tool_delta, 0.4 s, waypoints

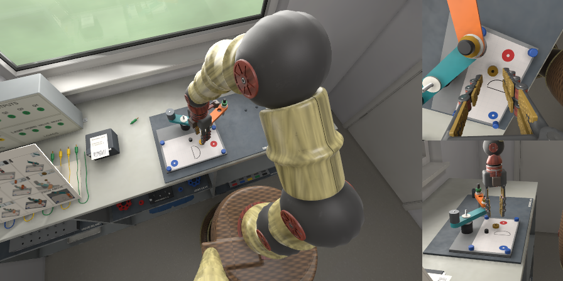R -43 774 406, 0 100 -1, 67 -1 -74, 43. Camera 875, 0 90 44, 100 0 0

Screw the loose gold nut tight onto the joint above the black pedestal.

R500501530501501478500
